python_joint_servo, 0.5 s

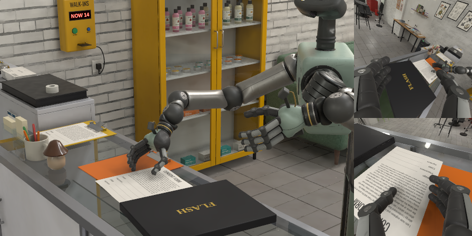R joints 60 4 -58 71 -47 -20 140, 651 223 32, 34 74 -58, 93 -35 10, 70, tips 0 -45 145, 23 43 147, 0 43 147, -23 42 147. L joints 119 144 -68 126 -64 29 -169, 295 570 302, 95 -12 -29, -2 -95 31, 101, tips 0 61 145, 23 -57 147, 0 -57 147, -23 -57 147. Torso joints 799. Camera 277 2043 798, 13 -94 -30, -99 -14 -1
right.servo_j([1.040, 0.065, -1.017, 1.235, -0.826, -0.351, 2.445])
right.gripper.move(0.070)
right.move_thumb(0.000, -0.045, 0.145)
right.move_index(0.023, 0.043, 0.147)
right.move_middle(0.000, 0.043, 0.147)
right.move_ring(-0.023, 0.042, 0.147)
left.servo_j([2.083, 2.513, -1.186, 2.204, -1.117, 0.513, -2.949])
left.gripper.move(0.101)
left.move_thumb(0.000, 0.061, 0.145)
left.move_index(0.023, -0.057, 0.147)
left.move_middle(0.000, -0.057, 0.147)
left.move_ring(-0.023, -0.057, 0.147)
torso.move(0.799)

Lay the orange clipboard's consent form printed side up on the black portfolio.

right.servo_j([1.106, 0.067, -0.968, 1.264, -0.913, -0.372, 2.531])
right.gripper.move(0.071)
right.move_thumb(0.000, -0.046, 0.145)
right.move_ring(-0.023, 0.042, 0.146)
left.servo_j([2.083, 2.513, -1.183, 2.206, -1.118, 0.514, -2.946])
left.gripper.move(0.070)
left.move_thumb(0.000, 0.048, 0.145)
left.move_index(0.023, -0.036, 0.147)
left.move_middle(0.000, -0.036, 0.147)
left.move_ring(-0.023, -0.036, 0.147)
